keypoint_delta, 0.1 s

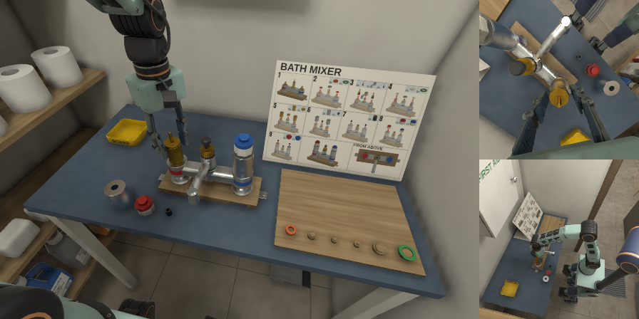R -162 379 424, 0 100 0, -68 0 -73, 54. Base. Camera 528, 1 71 70, 100 -2 0

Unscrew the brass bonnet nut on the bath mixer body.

R500500500520501468480501532 B500500500
